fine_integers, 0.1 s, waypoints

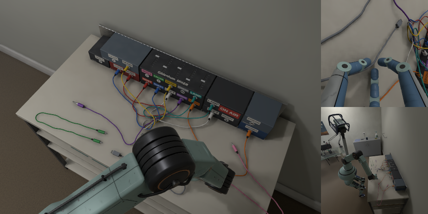R 429 -165 29, 23 59 -78, 95 3 31, 18, tips 0 -17 147, 14 8 147, -14 9 146. Base. Camera 63 -262 1046, 46 24 -86, 48 -88 2
42914,-16468,2942,-18192,-20846,-9279,1769,0,-1713,14661,1434,839,14686,-1434,871,14624,0,0,0

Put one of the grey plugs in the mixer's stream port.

43082,-16429,3314,-17756,-20361,-10342,1763,0,-1684,14662,1452,836,14683,-1415,831,14628,0,-48,1
